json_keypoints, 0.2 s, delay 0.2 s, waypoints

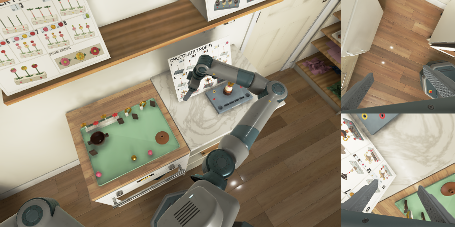R 399 -607 1036, 24 9 -97, -28 96 2, 102. L 560 554 1072, 0 0 -100, 0 -100 0, 128. Base. Camera 119 8 2063, 25 -38 -89, -85 -52 -2
{"right": {"points": [370.6, -617.3, 1152.4, 416.4, -665.7, 1035.4, 382.3, -548.3, 1037.3]}, "left": {"points": [559.9, 553.4, 1191.8, 559.6, 479.6, 1071.7, 559.7, 627.6, 1071.9]}, "base": [0.0, 0.0, 0.000]}

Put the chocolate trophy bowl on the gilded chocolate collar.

{"right": {"points": [430.0, -529.6, 1141.6, 484.7, -567.2, 1024.4, 431.9, -456.9, 1028.2]}, "left": {"points": [560.1, 554.7, 1191.4, 559.9, 480.7, 1071.3, 560.0, 628.7, 1071.4]}, "base": [0.3, 0.2, 0.001]}
